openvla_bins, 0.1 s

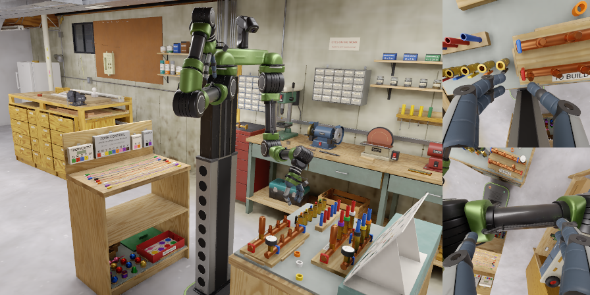R -52 -304 1426, -2 96 27, -30 25 -92, 126, tips 0 -75 146, 12 74 147, -12 74 147. L 359 265 1679, 8 95 31, -82 24 -52, 36, tips 0 27 145, 12 -26 147, -12 -26 147. Base. Camera 1733, 3 -96 -27

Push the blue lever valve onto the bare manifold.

128 128 128 128 128 128 255 128 128 128 128 128 128 128 128 128 141 128 141 125 121 127 72 128 128 128 128 128 128 128 128 128 128 128 128
